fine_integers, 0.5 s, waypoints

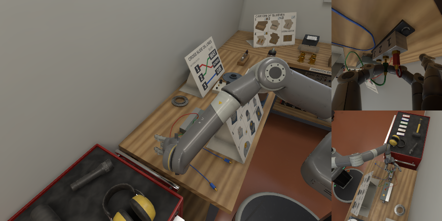R 592 385 77, 60 -47 -65, 63 77 3, 7, tips 0 -19 160, 30 94 177, 0 12 162, -30 94 177. Camera 156 743 783, 61 -44 -66, -61 -79 -4
59157,38480,7654,7884,21661,-3273,689,0,-1859,16047,3034,9430,17659,0,1160,16182,-3034,9361,17660

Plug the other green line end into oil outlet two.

59154,38488,6654,7879,21663,-3263,0,0,745,14143,3034,9356,17645,0,-2532,13172,-3034,9464,17658
